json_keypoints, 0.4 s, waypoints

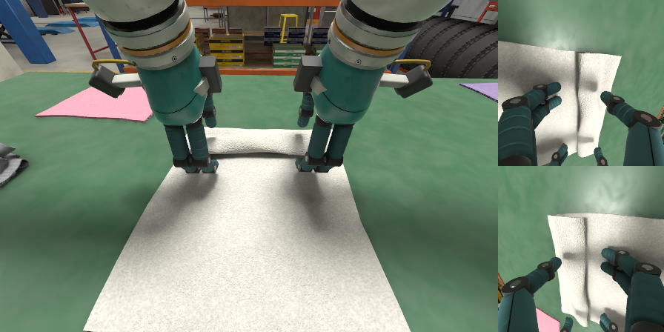R 436 -89 866, 39 4 -92, -92 1 -39, 59, tips 0 -38 145, 12 38 146, -12 38 147. L 433 63 866, 38 -6 -92, 92 -3 39, 58, tips 0 38 145, 12 -37 147, -12 -37 147. Base. Head 0 43. Camera 191 0 1038, 73 0 -68, 0 -100 0
{"right": {"points": [389.9, -94.0, 976.2, 472.5, -89.7, 880.7, 399.8, -89.1, 850.4], "thumb": [0.0, -38.1, 145.4], "index": [11.5, 37.9, 146.3], "middle": [-11.5, 37.7, 146.6]}, "left": {"points": [386.5, 70.9, 976.9, 468.8, 62.0, 881.5, 396.5, 64.6, 851.2], "thumb": [0.0, 38.1, 145.4], "index": [11.5, -37.4, 146.7], "middle": [-11.5, -37.3, 146.7]}, "base": [0.0, 0.0, 0.000], "head": [0.000, 0.749]}

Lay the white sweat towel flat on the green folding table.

{"right": {"points": [454.2, -95.2, 968.8, 539.2, -90.9, 875.3, 466.3, -90.3, 843.1], "thumb": [0.0, -38.6, 145.4], "index": [11.5, 37.6, 146.3], "middle": [-11.5, 37.3, 146.6]}, "left": {"points": [461.4, 68.8, 968.5, 546.5, 59.8, 875.3, 473.4, 62.4, 842.7], "thumb": [0.0, 38.3, 145.4], "index": [11.5, -38.2, 146.6], "middle": [-11.5, -38.3, 147.2]}, "base": [-0.1, 0.1, 0.000]}
